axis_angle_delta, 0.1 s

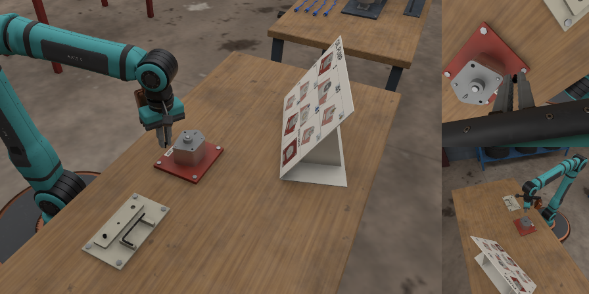R 452 157 113, 0 -1 -100, -39 -92 1, 9. Camera 1056 -419 815, -44 61 -66, 81 59 1

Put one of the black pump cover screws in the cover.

position: -1.0 7.1 1.0; rotation: 0.04 0.02 1.00 16.0; gripper: 0.0
